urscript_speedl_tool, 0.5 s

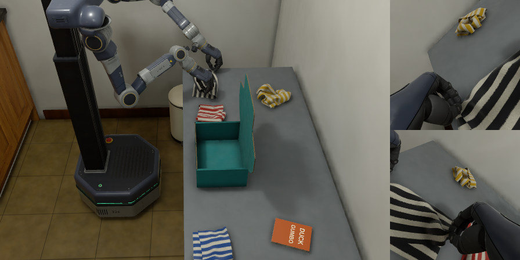R 41 1187 1539, 4 100 -1, 100 -4 -7, 0, tips 16 45 122, 21 58 125, 4 57 124, -13 53 122, -28 55 109. L 93 1215 1746, 4 100 -1, -99 4 12, 0, tips 16 -43 122, 20 -57 125, 4 -57 124, -12 -53 121, -28 -55 109. Base. Camera 2044, 0 69 72, 100 0 0

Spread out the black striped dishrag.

speedl(in_tool([0.005, -0.031, 0.042, 0.00, -0.01, 0.11]), a=5) # right
rq_move(255) # right
set_thumb([0.000, 0.000, 0.000]) # right
set_index([0.000, 0.000, 0.000]) # right
set_middle([0.000, 0.000, 0.000]) # right
set_ring([0.000, 0.000, 0.000]) # right
set_little([0.000, 0.000, 0.000]) # right
speedl(in_tool([0.000, 0.000, 0.000, 0.00, 0.00, 0.00]), a=5) # left
rq_move(255) # left
set_thumb([0.000, 0.000, 0.000]) # left
set_index([0.000, 0.000, 0.000]) # left
set_middle([0.000, 0.000, 0.000]) # left
set_ring([0.000, 0.000, 0.000]) # left
set_little([0.000, 0.000, 0.000]) # left
set_base([0.000, 0.000, 0.000])
